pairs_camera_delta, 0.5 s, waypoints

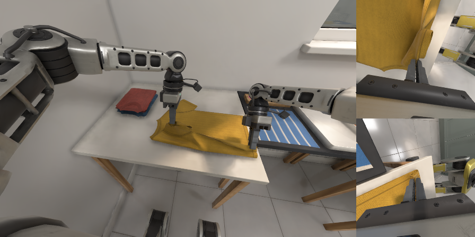R 292 107 469, -10 99 8, -12 7 -99, 4. L -22 6 471, -4 88 48, -15 47 -87, 4. Base. Camera 440, 0 -71 -70

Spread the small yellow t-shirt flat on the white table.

R: position x=+0 y=+0 z=+0 grip=+1 | L: position x=-7 y=+23 z=-44 rotation rx=+10.7 ry=+1.3 rz=-1.4 grip=+2 | base forward=+0 left=+0 turn_left=+0.0
